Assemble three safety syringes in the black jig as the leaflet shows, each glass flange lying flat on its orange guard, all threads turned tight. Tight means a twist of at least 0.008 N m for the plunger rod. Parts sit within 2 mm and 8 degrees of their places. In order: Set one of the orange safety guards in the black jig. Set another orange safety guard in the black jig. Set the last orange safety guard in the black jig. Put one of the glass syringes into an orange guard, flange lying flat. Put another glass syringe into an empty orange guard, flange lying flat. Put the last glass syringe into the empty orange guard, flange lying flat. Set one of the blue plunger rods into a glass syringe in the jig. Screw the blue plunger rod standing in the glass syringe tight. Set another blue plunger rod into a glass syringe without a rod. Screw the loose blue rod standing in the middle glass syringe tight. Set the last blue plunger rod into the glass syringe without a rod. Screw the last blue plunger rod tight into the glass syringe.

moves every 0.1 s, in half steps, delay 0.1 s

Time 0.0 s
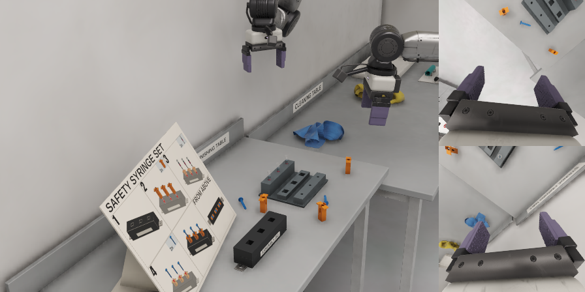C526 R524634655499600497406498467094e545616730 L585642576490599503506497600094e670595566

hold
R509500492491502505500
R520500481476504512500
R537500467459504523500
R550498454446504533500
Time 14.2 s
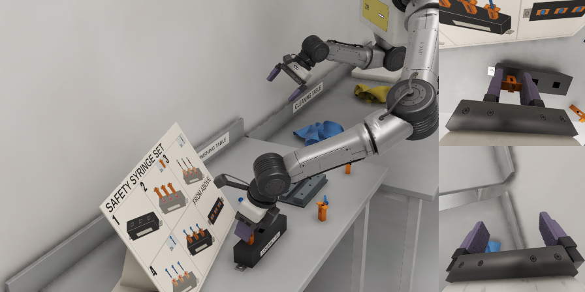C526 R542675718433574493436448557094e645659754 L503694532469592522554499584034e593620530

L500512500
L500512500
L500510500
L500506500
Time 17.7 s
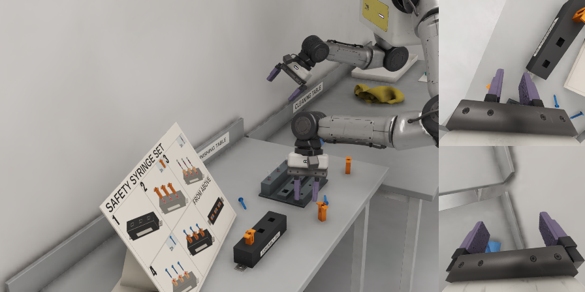C526 R542675718433574493436448557094e645659754 L543688558493593465402499518032e614629530

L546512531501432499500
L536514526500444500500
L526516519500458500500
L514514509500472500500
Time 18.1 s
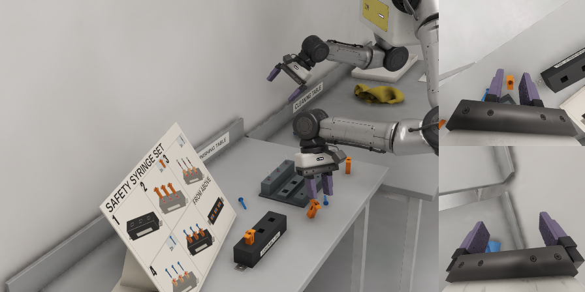C526 R542675718433574493436448557094e645659754 L553691564511594467405500469032e617638536

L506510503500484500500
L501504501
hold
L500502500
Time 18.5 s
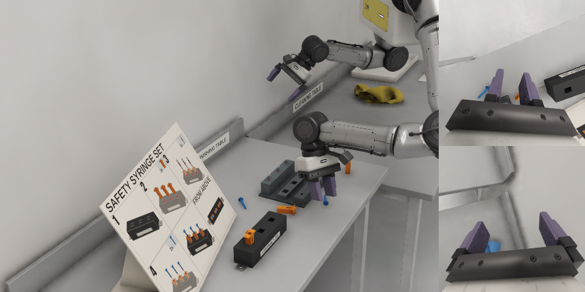C526 R542675718433574493436448557094e645659754 L555693566515594469411500455032e618640539

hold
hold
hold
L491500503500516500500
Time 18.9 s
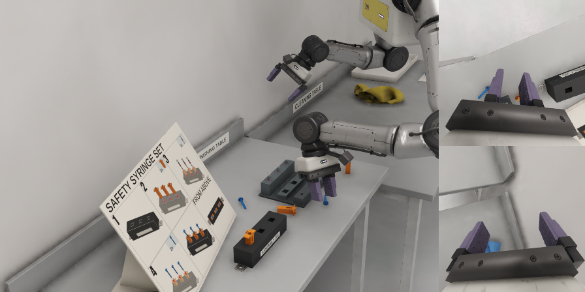C526 R542675718433574493436448557094e645659754 L555693566515594469410500456032e618640539

L481502507500534500500
L473504509500552500500
L469504514500566500500
L467504515500574500500
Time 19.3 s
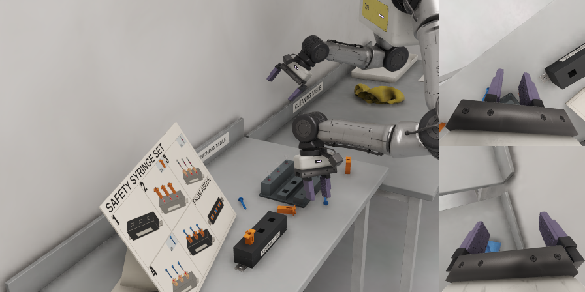C526 R542675718433574493436448557094e645659754 L550694567505594466401500484032e615639538

L466504516500576500500
L466506516500576500500
L466506516501576501500
L467506518501574499500
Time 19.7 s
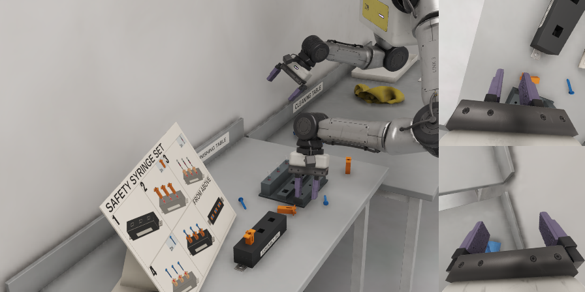C526 R542675718433574493436448557094e645659754 L543695571486594468408500540032e611635535

L467506518500574500500e482474484
L467508518500576500500
L469508516500576500500
L470508518501576499500
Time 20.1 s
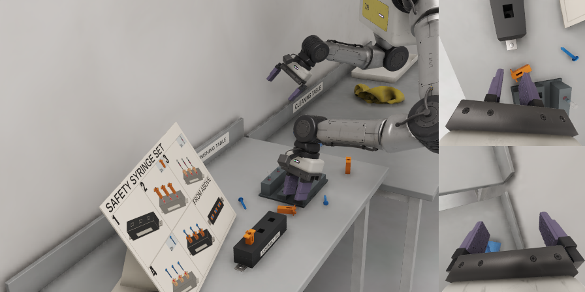C526 R542675718433574493436448557094e646659754 L536697575472594480444500583032e608630532

L471510519501574499500
L471512519500572500500
L476514518500568500500
L484514512500556500500
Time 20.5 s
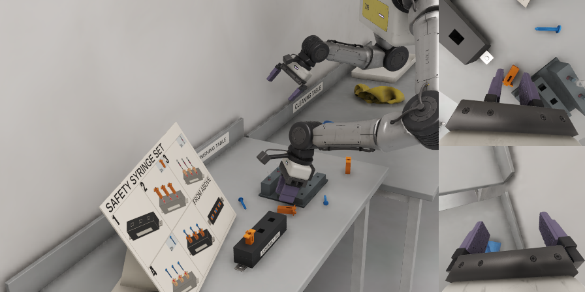C526 R542675718433574493436448557094e646659754 L530699578466594496489500599032e604627530

L490514507501542501500
L496510504501526501500
L499506501500514500500
hold
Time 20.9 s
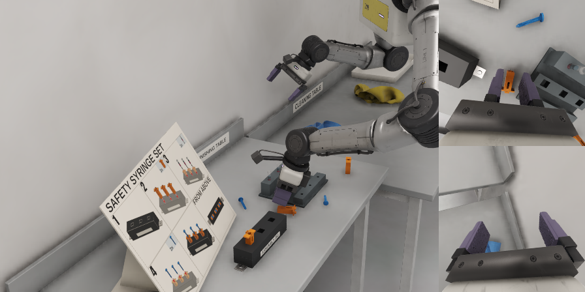C526 R542675718433574493436448557094e646659754 L528702580466594508523500597032e602626530

L500500500500502500500
hold
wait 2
L499514499500500500494
L497528500500502500500
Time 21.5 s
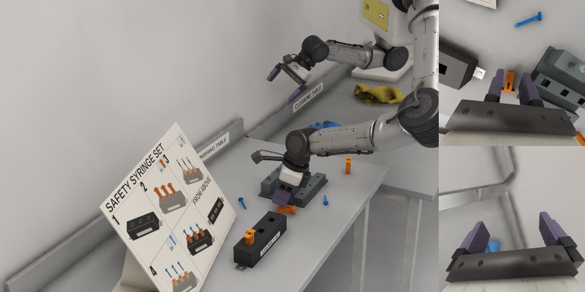C526 R542675718433574493436448557094e646659754 L528702580467594508524500597032e602625530

L499530501
L500524500
L500516500
L500510500e493500501
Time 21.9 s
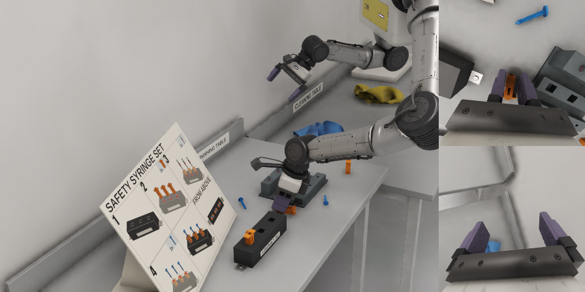C526 R542675718433574493436448557094e646659754 L527707580467594509525500597026e601628532

L500506500
hold
hold
L500500500500500500486
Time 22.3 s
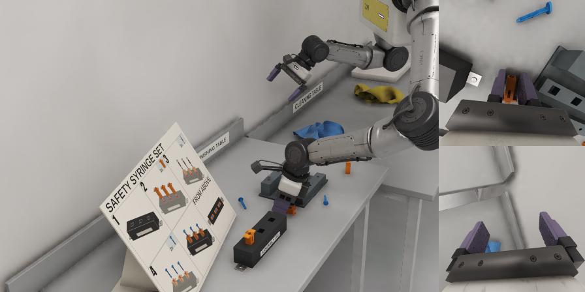C526 R542675718433574493436448557094e645659754 L527709580467594509525500597026e600628532

hold
hold
hold
hold
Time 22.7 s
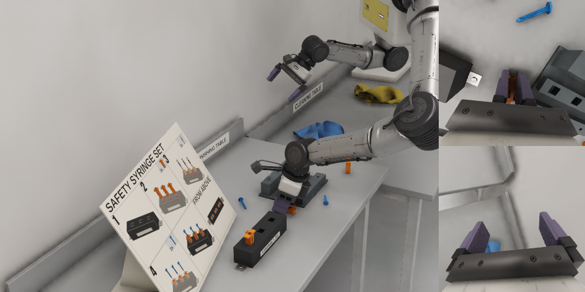C526 R542675718433574493436448557094e645659754 L527709580467594509525500597016e600628532

hold
L503480494500500500495
L509464486500498500500
L519474465500496500500
L531494451501494499500
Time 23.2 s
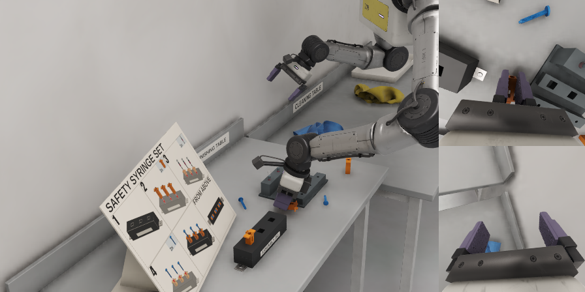C526 R542675718433574493436448557094e645659754 L528704578466594508524500597016e602626530

L528512460
L516520476500498500500
L506522492
L501518499500500500513
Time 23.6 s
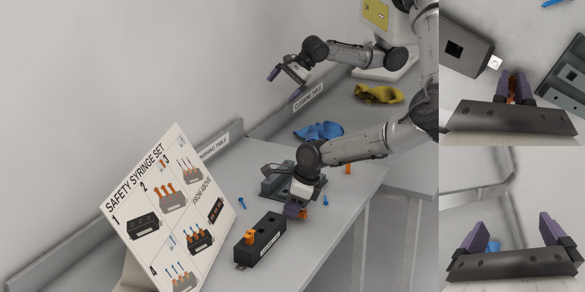C526 R542675718433574493436448557094e645659754 L533707571467594508522500598016e606622527

hold
L500504500
hold
hold
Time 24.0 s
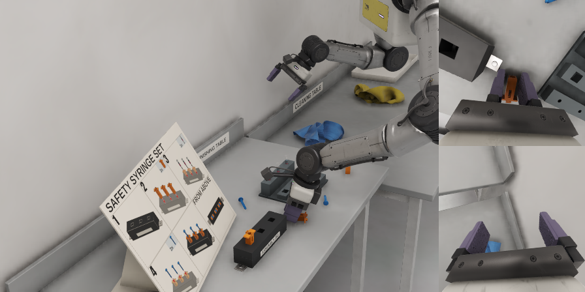C526 R542675718433574493436448557094e645659754 L533709571467594508522500598029e606623527

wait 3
L501478499501500507522
L503460500503500514500
L506468497502500517500
L507486499504500516500
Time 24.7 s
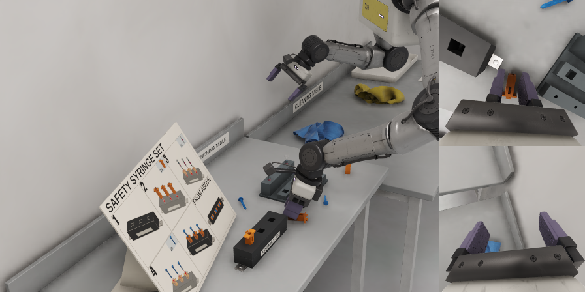C526 R542675718433574493436448557094e645659754 L534705570462592509522500598029e609621526

L506494500505500517500
L507494499505500517500
L507494499502500517500
L507494499502500517500
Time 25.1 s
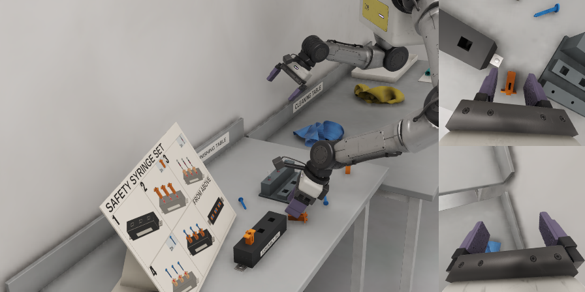C526 R542675718433574493436448557094e645659754 L535702570451586512522499598051e614619524

L504494507505502517500e534516506
L506494506504502516500e562540521
L510496499504500518500e591558537
L516498493505498526500e605564552
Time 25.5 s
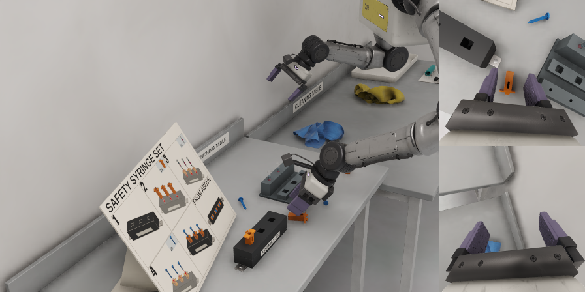C526 R542675718433574493436448557094e645659754 L536701571441579514523499597051e623623526

L519496490505498528500e599558557
L514496492502498523500e571540545
L506498494503498514500e540522528
L500498497501500507500e518514516
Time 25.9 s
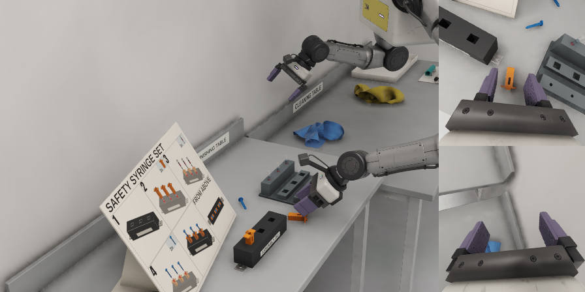C526 R542675718434574493436448557094e645659754 L540700569428567516522500598051e642634536

Le510508510
hold
hold
hold
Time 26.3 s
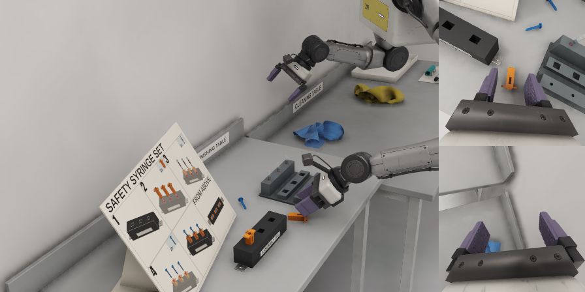C526 R542675718433574493436448557094e645659754 L540700569426565517522500598051e645636538

L499514501501500501494e507518519
L500526503e508528528
L503530503e505524523
L500524500e501516516
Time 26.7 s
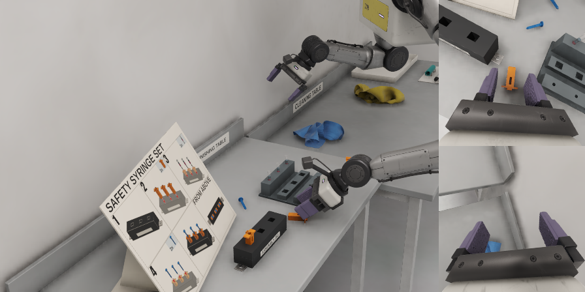C526 R542675718433574493436448557094e645659754 L540703569425564517522500598051e646639541

L499516499e501512513
L500510500
hold
L500502500
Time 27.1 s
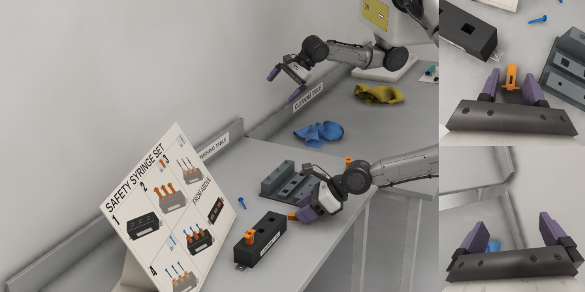C526 R542675718433574493436448557094e645659754 L540707569425564517522500598045e646642544

L500500500500500500486
hold
L500500500e505506509
Le504508510
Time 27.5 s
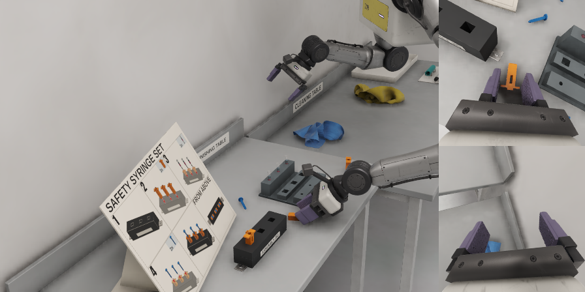C526 R542675718433574493436448557094e645659754 L540707569425564517522500598037e646642544

hold
hold
L500502500500500500495
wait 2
L500488500497504491500
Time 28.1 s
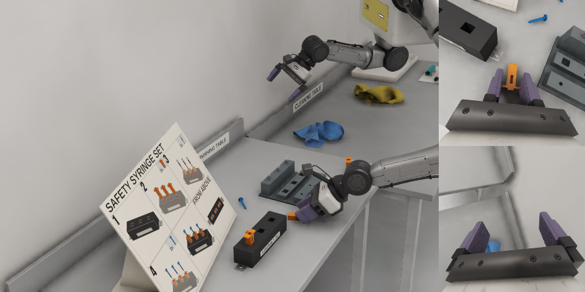C526 R542675718433574493436448557094e645659754 L540707569425564517522500598034e647643545

L500476500495510480500e479474467
L499476499489522466500e447454442
L503484497484530449500e418442429
L504488493477534442500
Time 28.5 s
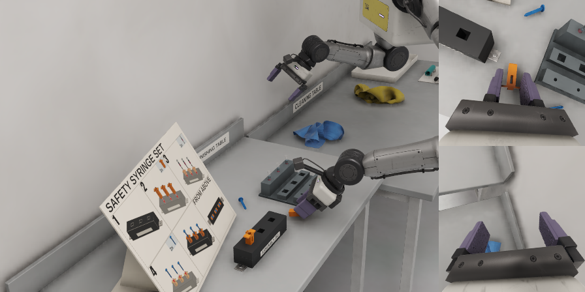C526 R542675718433574493436448557094e646659754 L540703570441578520533500594034e641637538

L506488492473536440500
L507488490470536443500e408480483
L506488486466536444500e410494498
L502488482461536448500
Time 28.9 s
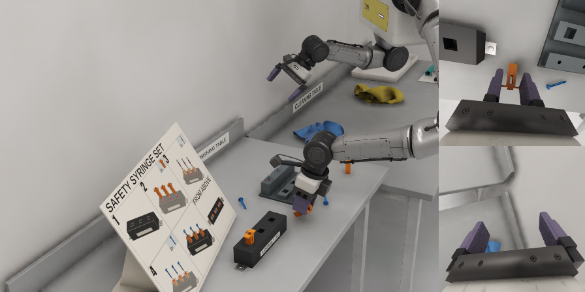C526 R542675718433574493436448557094e645659753 L542701567484598511556500583034e622630530

L499488484459536451500
L496492482454536452500
L495498480453536457500
L495504483453534462500e426512532
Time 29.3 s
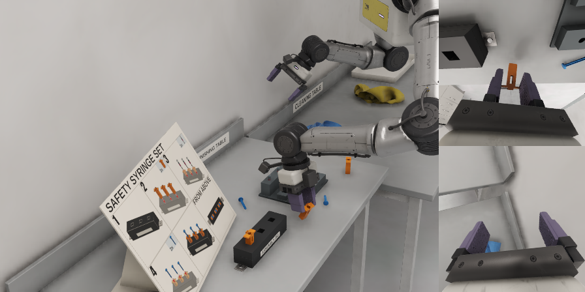C526 R542675718433574493436448557094e646659753 L541699563518596479576499565034e604632534

L499508487455530468500e427496525
L499510490465524478500e439488517
L497512494476516487500e457490513
L500516497487508493500e473496509
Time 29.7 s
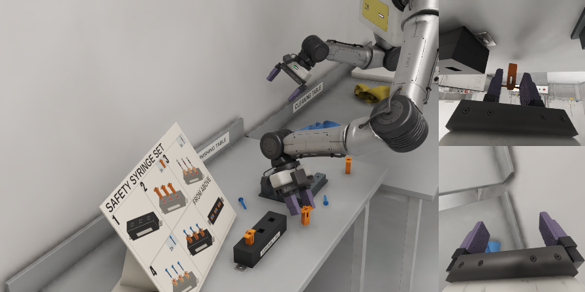C526 R542675718433574493436448557094e646659753 L541700561529581448588499548034e590632539

L500518500496502498513e486498505
hold
hold
hold
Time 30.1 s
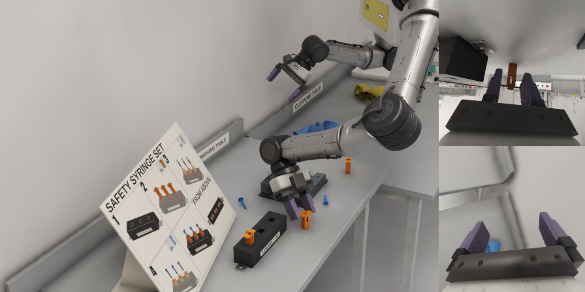C526 R542675718433574493436448557094e645659754 L541703561530578445589499546040e586632541

hold
hold
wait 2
L500478500501498501485e496482487
L501458501506492503500e495466477
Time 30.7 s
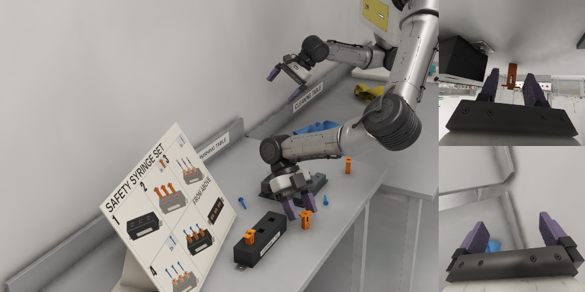C526 R542675718433574493436448557094e645659754 L541703561530578445589499547047e586632541

L501464501515470510500e510470473
L501482504526450519500
L503492506531440526500
L501494504528438532500
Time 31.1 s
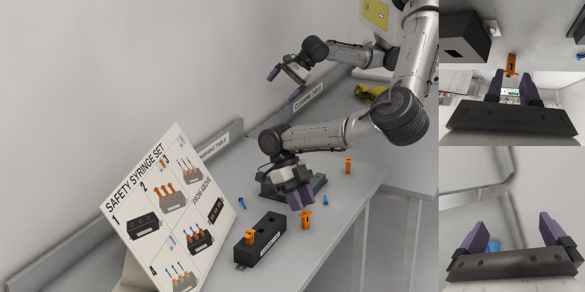C526 R542675718433574493436448557094e646659754 L541696561533588465574500568032e588626536

L500496500523436533500
L500496500520438536500
L499496499516438540500
L496494496512438541500
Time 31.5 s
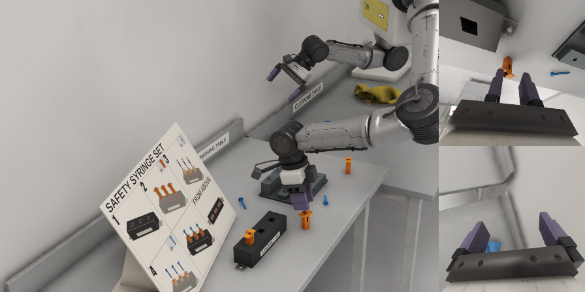C526 R542675718433574493436448557094e646659754 L541695562517598494534500594032e599623529

L496494493506438541500
L496496490501438541500
L497496489496440540500
L497496489492442538500
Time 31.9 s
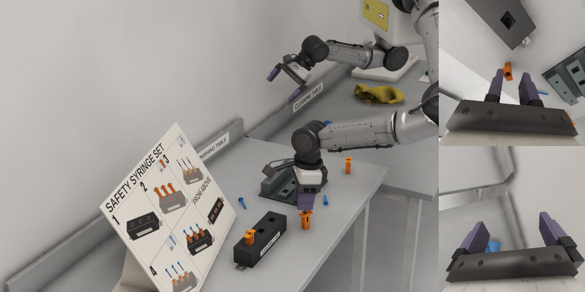C526 R542675718433574493436448557094e645659754 L540694560488599498488500599032e611618524

L499498490491452531500
L500498492492464524500
L500498494494478514500
L500500497496488507500
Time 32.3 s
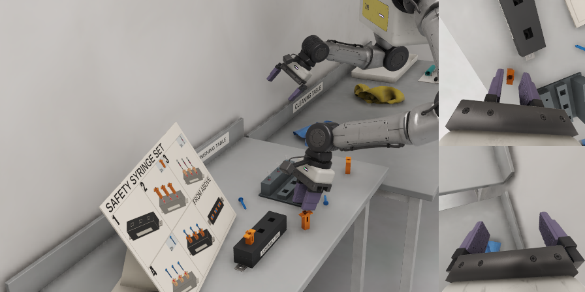C526 R542675718433574493436448557094e646659754 L540693558470595487459500591032e618619523

hold
L500500500500498500500
hold
hold
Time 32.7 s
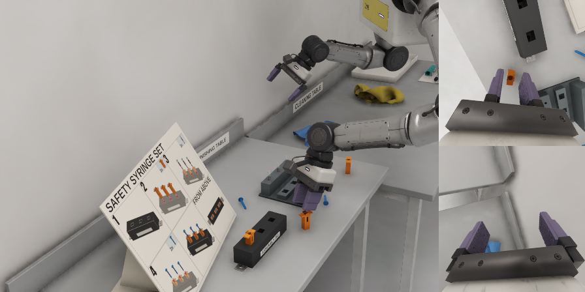C526 R542675718433574493436448557094e646659754 L540693557469593483454500589032e618619524

hold
L499514501500500500494
L499528501
L500538500
L501540499
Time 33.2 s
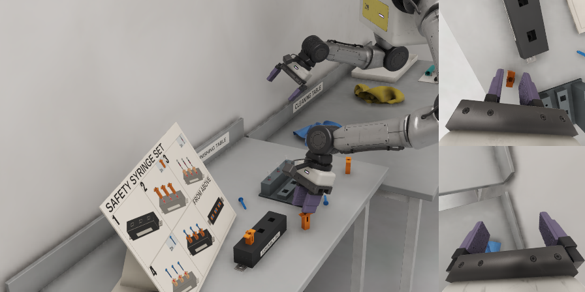C526 R542675718433574493436448557094e646659754 L540696558469593484454500589028e618621525

L500530500
L500516500
hold
hold
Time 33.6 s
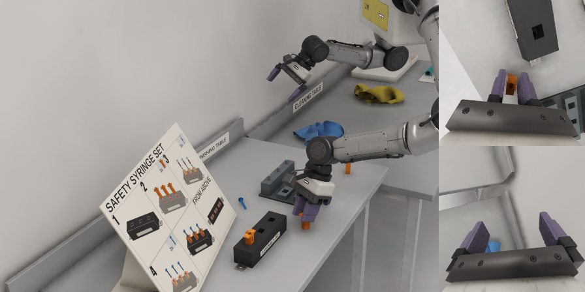C526 R542675718433574493436448557094e646659754 L540703558469593483454500589026e618625527

L500500500500498500486
hold
hold
hold
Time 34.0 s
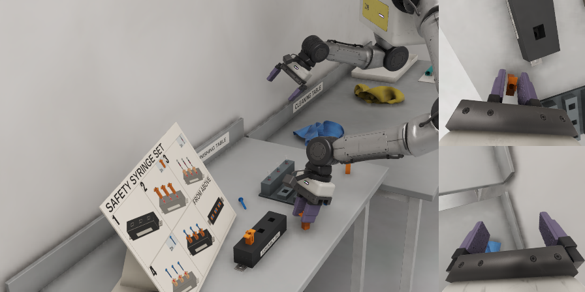C526 R542675718433574493436448557094e646659754 L540703557469593483453500588026e618625527

hold
hold
hold
hold
L493482496500498500495
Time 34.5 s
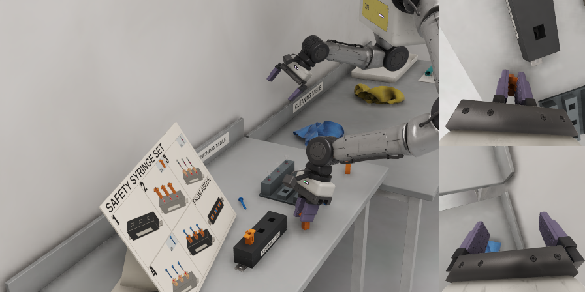C526 R542675718433574493436448557094e646659754 L540703557469593483453500588015e618625527

L482462490500494500500
L457448475500480500500
L436444462500466500500
L423446455500458500500
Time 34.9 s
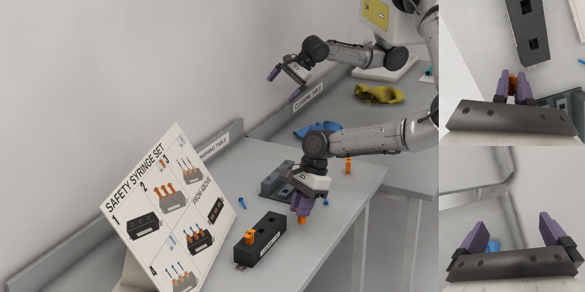C526 R542675718433574493436448557094e646659754 L536696555470593481447500585015e616624526

L419452453499456501500
L422464453499458501500
L430480459500464500500
L450506471500474500500
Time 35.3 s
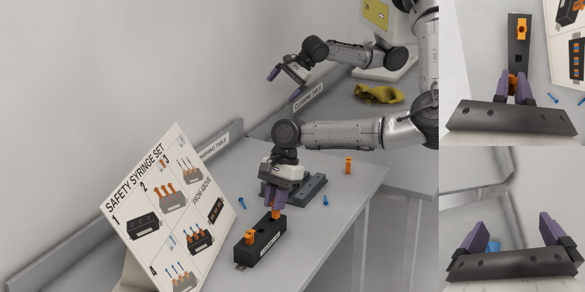C526 R542675718433574493436448557094e646659754 L519686545477593473423500564015e605627530

L472524482499486501500
L490526493
L497516497
L499506499500500500500
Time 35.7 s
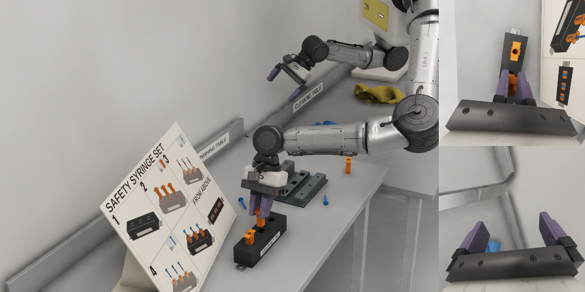C526 R542675718433574493436448557094e646659753 L511689541481593470416500554015e598631535

L500504500
hold
hold
hold
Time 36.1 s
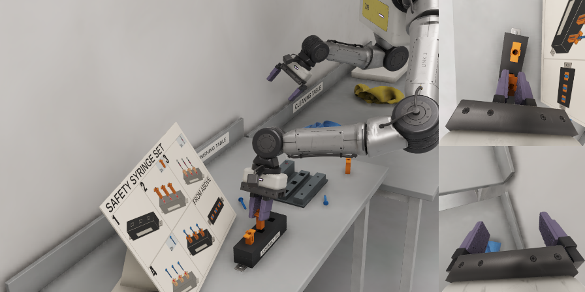C526 R542675718433574493436448557094e646659754 L511690540481593470416500554015e598631535

L500502500
L500506500
L501510501500498497500
L501510501
L500510500500500500500
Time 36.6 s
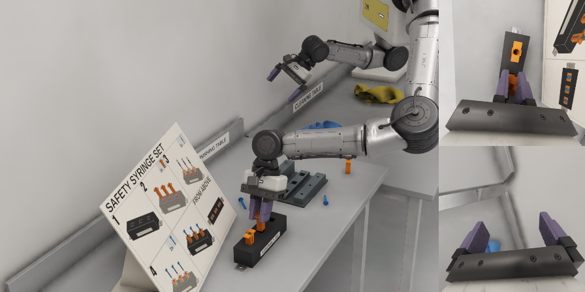C526 R542675718433574493436448557094e646659754 L511691541482594470415501553015e598632536

L499512499
L500512500
L500512500
L500512500
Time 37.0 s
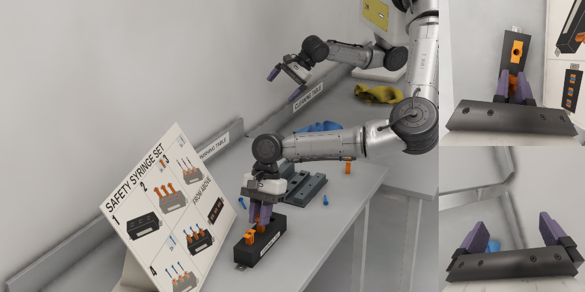C526 R542675718433574493436448557094e646659754 L511694540482594470415501553015e597633537

L500512500
L500510500
L500508500
L500506500
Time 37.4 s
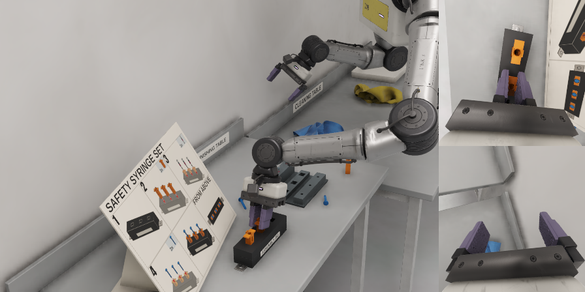C526 R542675718433574493436448557094e646659754 L511696540482594470415501553015e597634537

hold
hold
L500500500500500500510
L500500500500500500508
hold
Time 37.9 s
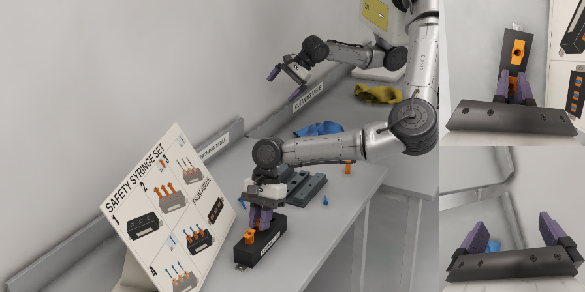C526 R542675718433574493436448557094e646659754 L511697540482594470415501553015e597634538

hold
hold
hold
hold
